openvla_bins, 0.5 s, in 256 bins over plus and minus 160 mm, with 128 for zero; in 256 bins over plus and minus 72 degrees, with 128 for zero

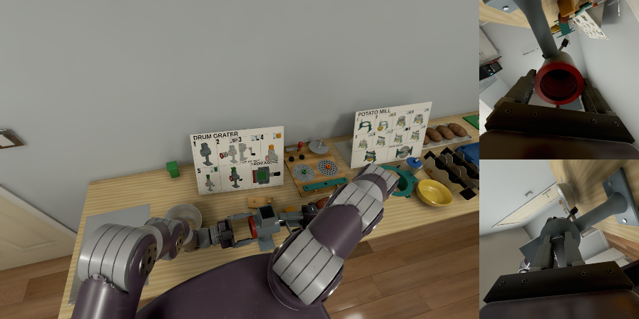R 162 228 823, -100 5 8, 9 85 51, 23. L 44 251 810, 97 -18 15, -20 -97 12, 82. Base. Camera 934, 0 -63 -78

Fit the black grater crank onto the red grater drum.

133 127 129 128 128 128 0 128 127 128 169 121 134 197 128 128 128
